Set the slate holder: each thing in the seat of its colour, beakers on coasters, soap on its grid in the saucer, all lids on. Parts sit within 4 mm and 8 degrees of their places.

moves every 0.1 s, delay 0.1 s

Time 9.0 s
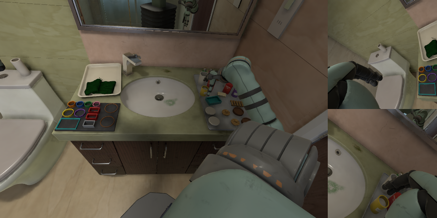C549 R567609382486599506512495599081t513490603i518589604m503590605e597598298 L429535309500600500572500431081t513510603i518411604m503410605e416490223 E454545

R588518458494529491500e505507456
R564511463495522492500e503503468
R537505476497513495500e501501482
R515500490498505497500e500501494
R502499498499501498500e500500501
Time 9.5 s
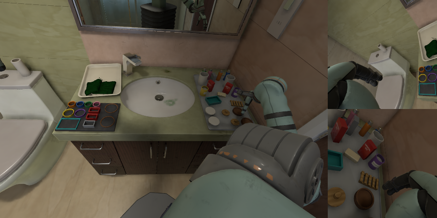C549 R605617364499600500552500586081t513490603i518589604m503590605e599602276 L428535309500600500572500431081t513510603i518411604m503410605e416490224 E454545

hold
hold
hold
hold
R499497499
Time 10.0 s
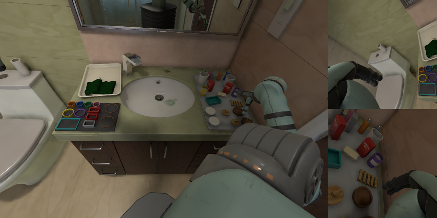C549 R605617364500600500552500585081t513490603i518589604m503590605e599602276 L429535309500600500572500431081t513510603i518411604m503410605e416490223 E454545

R498496498
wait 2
R500498499
hold
R500499499
R505508498
R512520498t500502501i500498501m500498500
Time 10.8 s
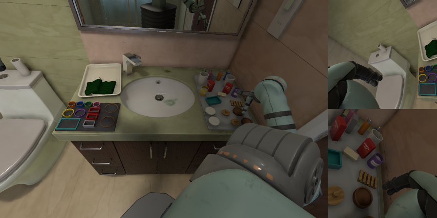C549 R604617364500600500552500585081t513490603i518589604m503590605e600602276 L429535309500600500572500431081t513510603i518411604m503410605e416490223 E454545

R518530498t500505501i500495501m500495500
R521534498501500501500
R527527497t500505500i500495500m500495500
R531516497t500505500i500496500m500495500
R524513497t500504501i500498500m500499500
